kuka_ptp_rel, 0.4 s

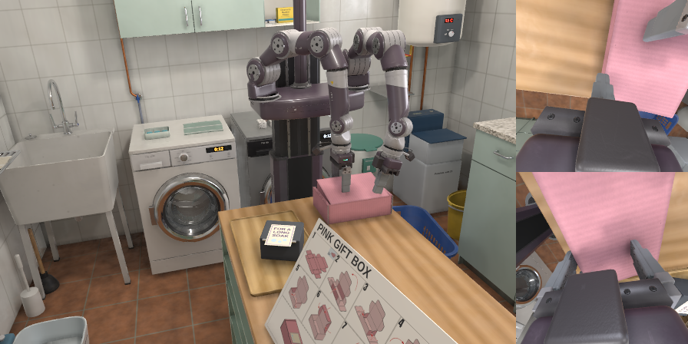R joints -33 50 24 98 -3 7 -51, 362 7 99, 1 0 -100, 100 -5 1, 94. L joints -4 56 21 84 45 25 -129, 476 94 110, -1 -29 -96, -100 2 0, 0. Torso joints 913. Base. Camera 1639 -556 746, -90 18 -39, 22 97 -6

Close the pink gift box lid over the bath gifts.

R: PTP_REL {A1 0.01, A2 0.06, A3 -0.05, A4 -0.11, A5 0.08, A6 0.12, A7 -0.09}
L: PTP_REL {A1 -3.42, A2 -20.09, A3 14.99, A4 15.48, A5 9.11, A6 -11.94, A7 -8.03}
